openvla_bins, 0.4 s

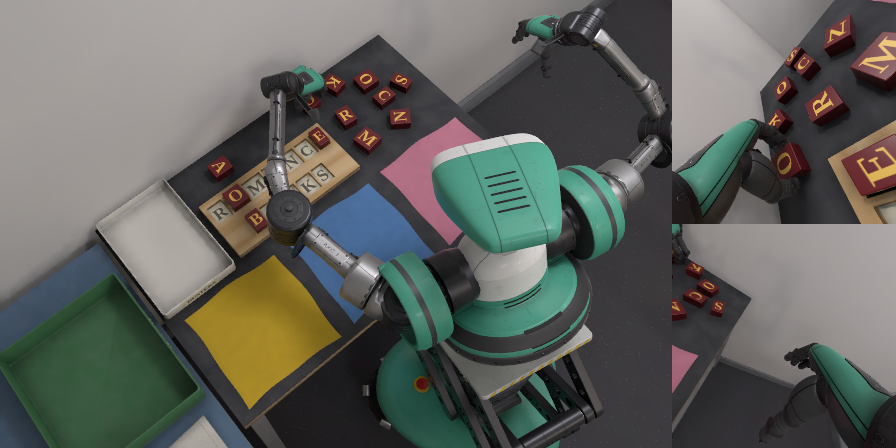R 455 -392 1662, 4 44 90, -47 -79 40, 96, tips 15 -12 123, 21 106 124, 4 106 125, -13 107 122, -28 104 102. L -70 -313 1820, -13 29 95, -70 65 -29, 41, tips 15 -18 125, 23 -74 125, 6 -74 125, -10 -40 60, -21 -40 54. Base. Camera 1520, -4 -44 -90

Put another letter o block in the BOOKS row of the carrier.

128 128 128 128 128 128 255 128 128 128 128 128 128 128 128 128 128 128 128 128 128 128 128 126 124 128 128 128 69 128 128 128 128 128 128 128 128 128 128 127 126 128 127 127 128 128 128
